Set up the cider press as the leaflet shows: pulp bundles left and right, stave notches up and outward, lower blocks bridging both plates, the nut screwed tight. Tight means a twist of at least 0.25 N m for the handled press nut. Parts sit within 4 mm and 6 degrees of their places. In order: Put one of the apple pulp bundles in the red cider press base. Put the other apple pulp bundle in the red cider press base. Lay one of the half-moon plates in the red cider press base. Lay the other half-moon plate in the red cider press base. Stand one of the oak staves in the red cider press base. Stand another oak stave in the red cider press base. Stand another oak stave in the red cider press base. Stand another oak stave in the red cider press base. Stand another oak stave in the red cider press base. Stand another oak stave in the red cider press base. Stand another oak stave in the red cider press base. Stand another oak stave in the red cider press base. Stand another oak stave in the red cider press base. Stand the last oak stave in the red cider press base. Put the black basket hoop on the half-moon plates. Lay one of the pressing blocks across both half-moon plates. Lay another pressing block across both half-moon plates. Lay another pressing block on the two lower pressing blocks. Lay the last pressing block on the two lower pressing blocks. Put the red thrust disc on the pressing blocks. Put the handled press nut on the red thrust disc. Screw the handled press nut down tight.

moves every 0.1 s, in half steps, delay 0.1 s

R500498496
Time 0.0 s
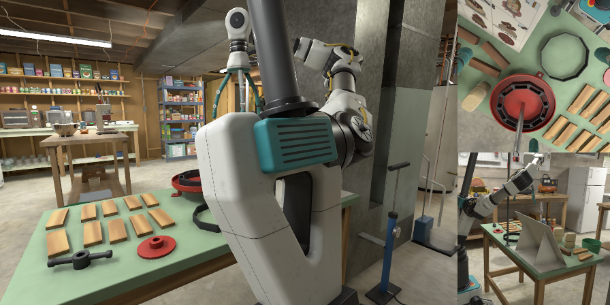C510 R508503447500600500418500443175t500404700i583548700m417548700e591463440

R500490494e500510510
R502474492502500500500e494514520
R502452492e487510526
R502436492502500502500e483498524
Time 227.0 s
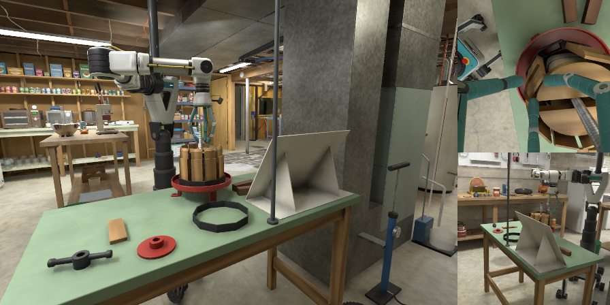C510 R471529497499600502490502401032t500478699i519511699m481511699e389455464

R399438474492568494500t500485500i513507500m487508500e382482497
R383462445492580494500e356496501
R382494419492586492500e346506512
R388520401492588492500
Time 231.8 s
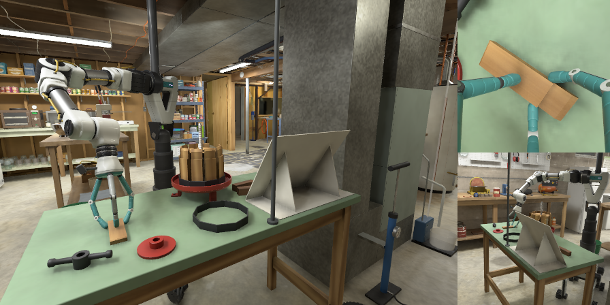C510 R413582409518594471453534581043t500474699i526513699m475513699e338463471

R489452522
R483428530t500496501i497501500m501502500
R483412530i496502501
R490404516m501503500
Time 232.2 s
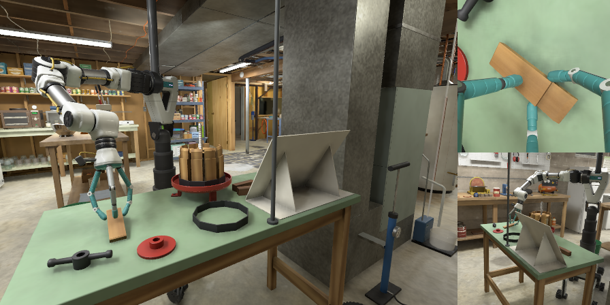C510 R411574412518594471453534581043t500474699i527513699m475512699e333461473

R504410494502500502500i495501500
R523424467504500504500m503501500
R533444445510500508500i495499499m504500500
R540466433520500512500m505500500
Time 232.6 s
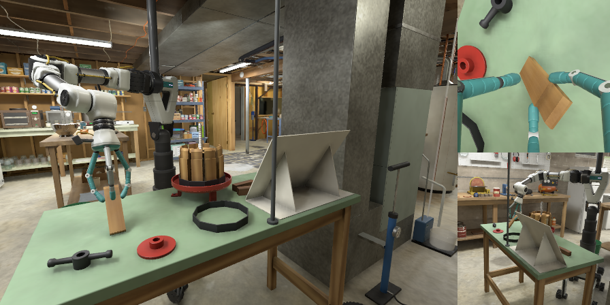C510 R412560410517594472452533582046t500473699i525515700m473515700e328459476

R540482433530500517500m506499499
R537494437538500521500i494498499
R533500449536500521500m507498499
R527502461530500519500i494498499m507498499
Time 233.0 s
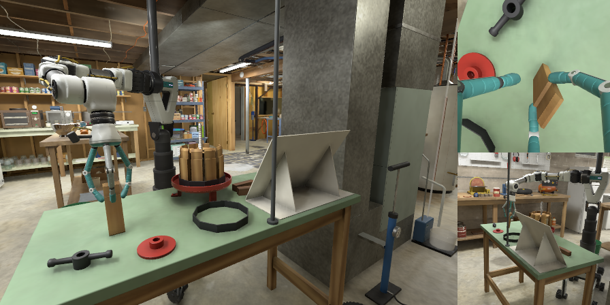C510 R418558400508599489450513586045t500473699i525515700m474515700e345462468

R517500476520500512500i494498498
Rm507498498
R500498500i493498498m508498498
hold
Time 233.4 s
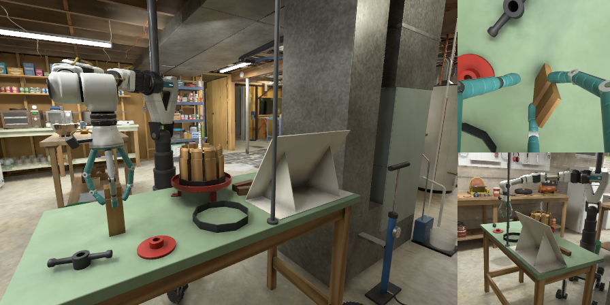C510 R421558396501600501449499586044t500473699i525514700m474514700e364465464

hold
Ri492499498m508498498
Rm509498498
Ri491499498
R498496502
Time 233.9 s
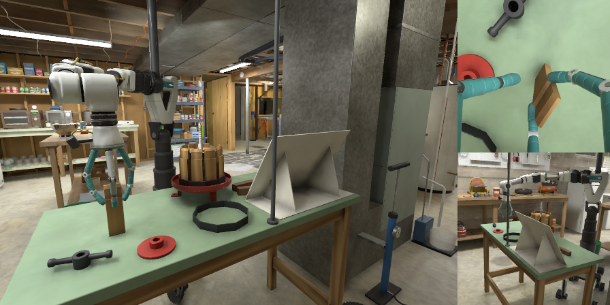C510 R421558396501600501449500586044t500473699i525513699m475514700e364465464

R496496502m510499498
hold
Ri490499499
hold
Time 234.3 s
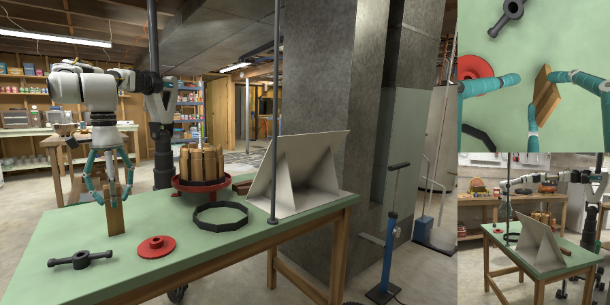C510 R420558396501600501449500586044t500473699i525513699m475514700e364465464

Rm511499498
Ri489499498
R500498502m511498498
R508502490498500502500i488499498e538506495
R517506476e560512495
R519506476m512498498e562512495
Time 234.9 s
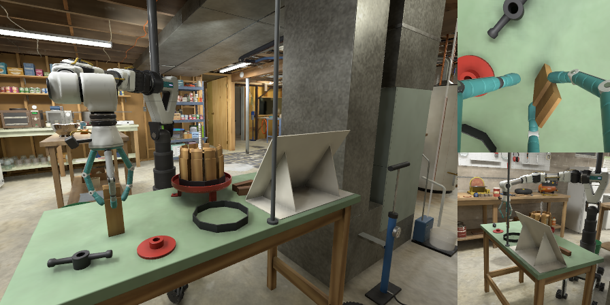C510 R420558395500600500449500586044t500473699i525514700m475514700e365465464

R512506484t500497500i491501498m509500498
Rt500491500i497505498m503504498
R500500500t500489500i500507498m499506498
R498496504i502506499m498506499
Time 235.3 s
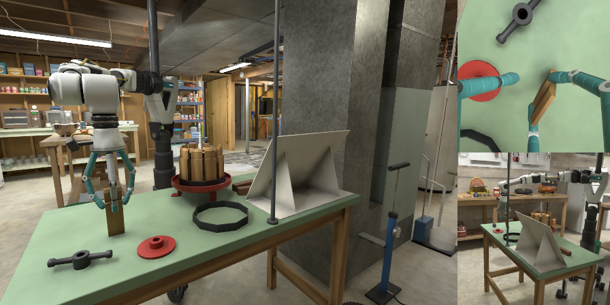C510 R423560391500600500449500586047t500469699i525515699m475515699e372466464

R498492506t500504500i499500500m500500501
R492482518t500511500i503498501m497498501
R485470530t500503500i497494500m503495500
R477460541500498500500t500510497i485488496m516489496
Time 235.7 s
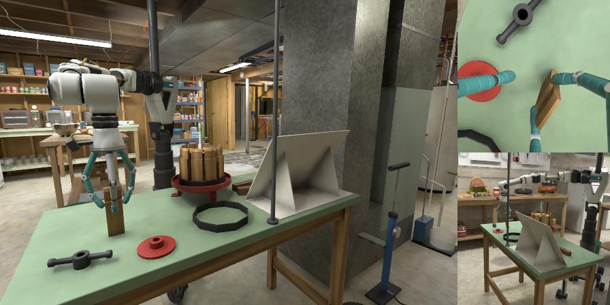C510 R422559392500600500449500586053t500468699i527519699m472518699e371465464

R473454547t500516495i474483492m526484492
R473456547500496500500t500498501i503501502m497501502
R477460543t500496503i507504504m493504504
R485472530t500494503i514508505m487508505
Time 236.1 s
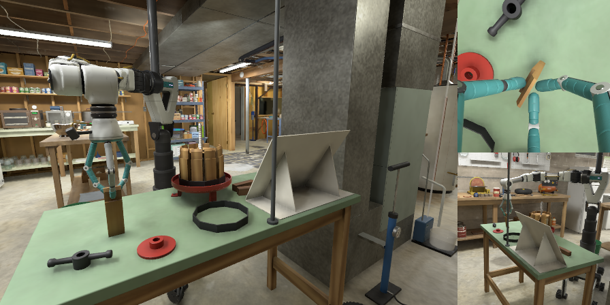C510 R419553398500600499448501586016t500480696i510505695m490506695e359462465

Rm496502501
R498494508
Rt500502500i497499500m503498500
Rt500508500i492495500m508495500
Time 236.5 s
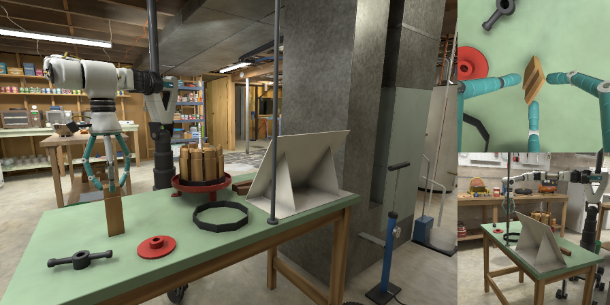C510 R417550401500600499448501585040t500473699i523513700m477513699e355460466

Rt500512500i490494500m510494500
Rt500512500i490494500m510494500
Rt500501500i498499500m502499500
Rt500506498i491495497m509495497
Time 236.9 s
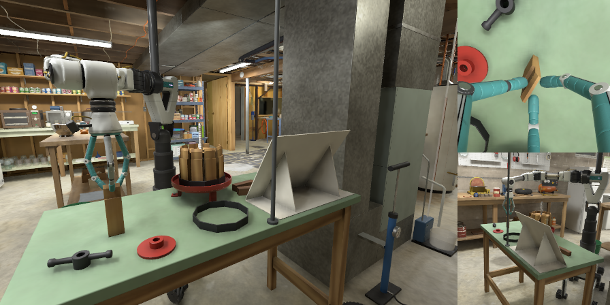C510 R417550402500600500448500585017t500486699i513507700m487507700e355460465

Rt500514495i482490493m518490493
Rt500522492i474485488m526485488
Ri482487490m518486490
Rt500521492i483486491m517486491
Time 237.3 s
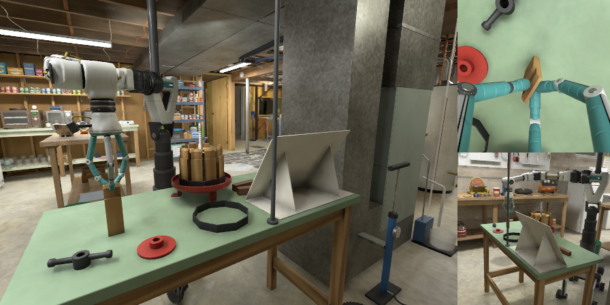C510 R417550402500600500448500585003t500488698i504505697m496505697e355460465

R500492504
R500480504
R500466504t500520492i484485491m516485491
R498456504
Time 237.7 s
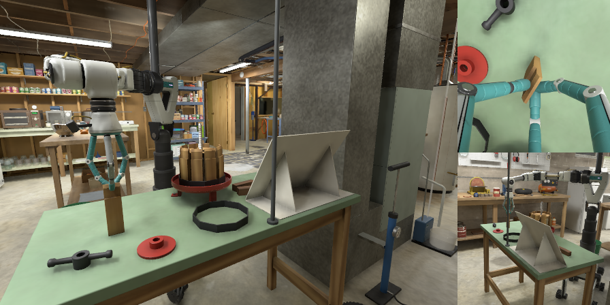C510 R417549402500600500448500585003t500489698i504504697m496504697e355460465

R498454504
R498466504
Ri485484491m515484491
hold
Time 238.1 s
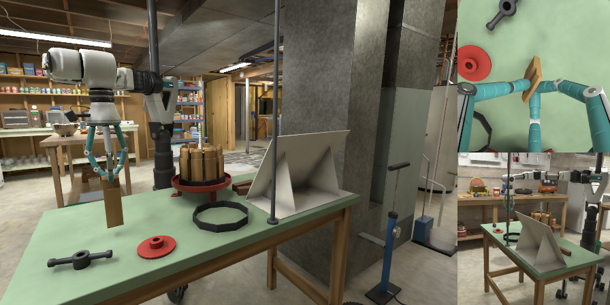C510 R417543402500600499448500585003t500488698i504504697m496504697e354459466

hold
R503492522500492502500
R507488544500484502500i486483491m514483491
R514480582500468502500
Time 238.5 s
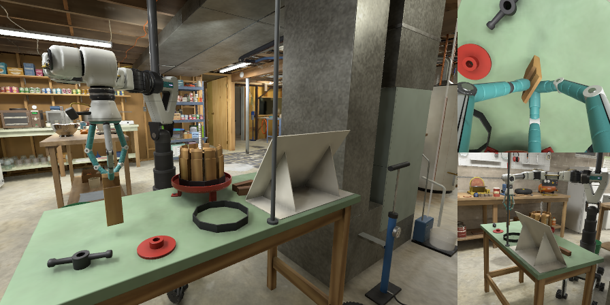C510 R417542403499600500446500584003t500488698i504504697m496504697e353459466

R517474614502456504500
R523468643502446504500
R524466655502440504500
R526464661504438504500i487484492m513483492
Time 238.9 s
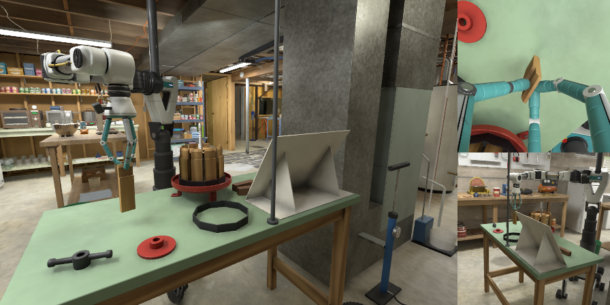C510 R420539421498600499427499568003t500488698i505503697m496503697e346458468

R526464661506438506500
R530464661506438506500
R534466661506436506500
R538466659506436506500
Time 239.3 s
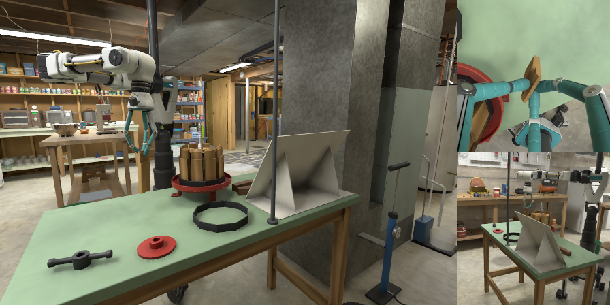C510 R425533447495600499408496538003t500488698i505503697m496503697e342458469

R542466659508436506500i488483492m512483492
R548466655508438506500
R556468651508438504500
R567468648508438504500i489483493m511483493
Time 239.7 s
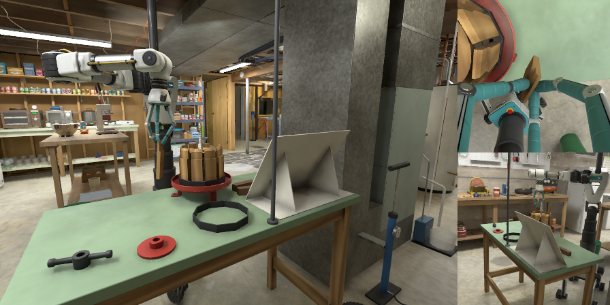C510 R432528473492600500400492502003t500487698i505503697m496503697e348458467

R577470642508438504500e619472477
R593474630508438506500e640464481
R607476617508438504500
R624480597510438504500t500523491i490484493m510483493
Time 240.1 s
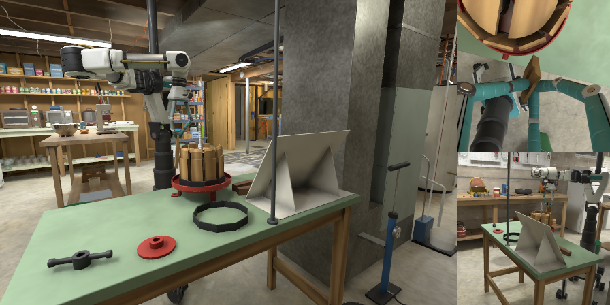C510 R445523496489599500406490467003t500487698i505502697m496503697e367454464

R636484575510438504500
R647490545508442504500
R652496520508448502500
R650500490506462500500
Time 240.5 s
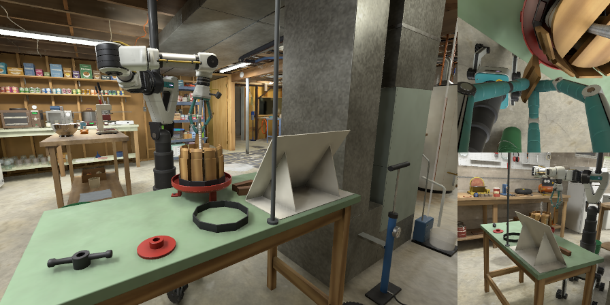C510 R467521507485599501424489436003t500487698i505503697m496503697e396451465

R641502467504474500500i491483493m509482493e605498538
R609502449
R571504442500494498500
R525508441
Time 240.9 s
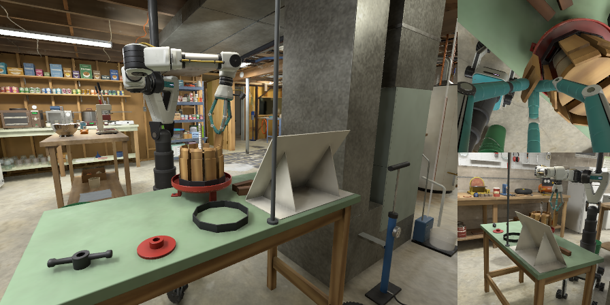C510 R490522502484599501435490425003t500487698i505502697m496502697e416451472

R491512444
R475512455
R475508471
R484504486498500498500
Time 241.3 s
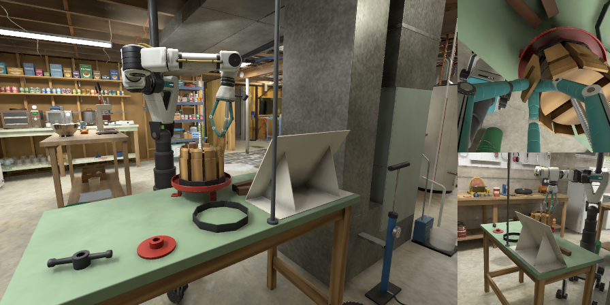C510 R490524493485599501435491425003t500487698i505502697m496502697e415452471

hold
R498498502
hold
hold
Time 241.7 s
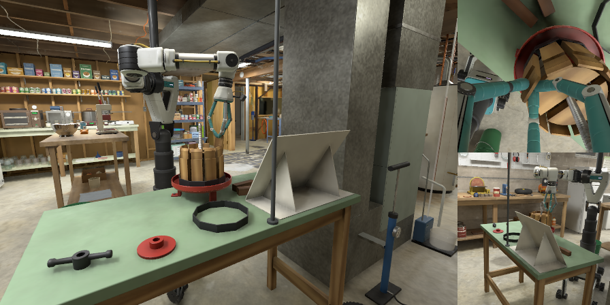C510 R489525491485599501435491425003t500487698i505502697m496502697e412452470

R498500502498500504500
R498506502498500506500
R498510502
R500512504
R502508506
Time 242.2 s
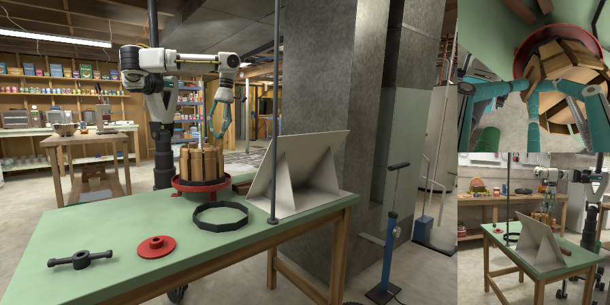C510 R488526491483599500435489425003t500487698i505502697m496502697e414453471

R504504508
R504502508
R502504504
R502504494502500498500
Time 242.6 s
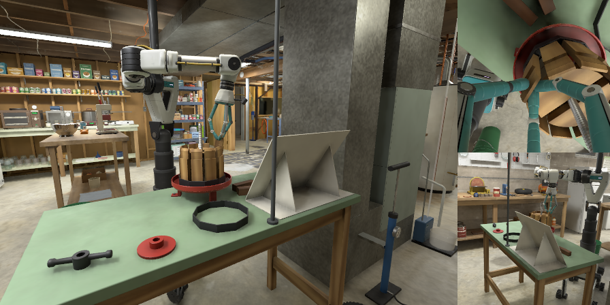C510 R489528492483599500435489425003t500487699i505502697m496502697e415453471

R502502486504500496500
R494504486504500490500
R482506494502500486500
R466510501500500480500
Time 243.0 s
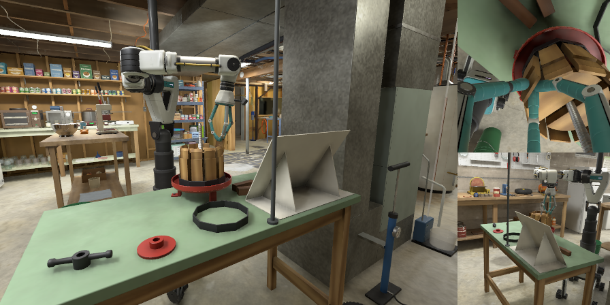C510 R489529490485599502435491425003t500487699i505502697m496502697e413454471

R460512505501500476500
R462514509500500480500
R472514509498500484500
R486510510
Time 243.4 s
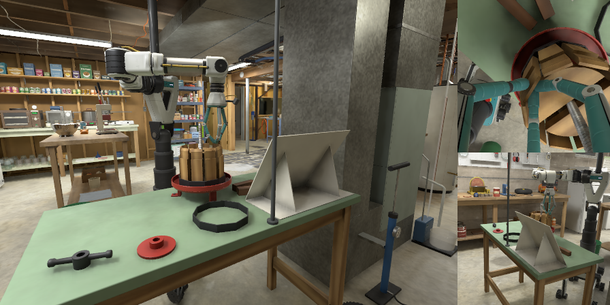C510 R484531490496600502434499425003t500487699i505502697m496502697e401456466

hold
R498500504
hold
hold
